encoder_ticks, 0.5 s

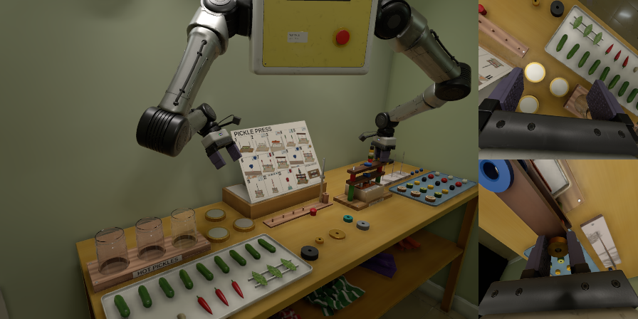R joints 21 60 -54 81 63 -59 100, 400 -492 180, 0 0 -100, 99 13 0, 27. L joints -41 21 1 135 53 -104 76, 93 214 279, -35 -51 -79, -83 55 2, 94. Torso joints 741. Base. Camera -874 232 594, 95 -5 -31, -5 -100 0
2290,2733,1430,2967,2769,1375,3186,27,1581,2292,2061,3580,2654,865,2916,94,741,0,0,2048

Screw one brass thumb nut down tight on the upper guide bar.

2271,2726,1462,2966,2759,1363,3383,38,1581,2292,2061,3580,2654,865,2916,94,741,0,0,2048
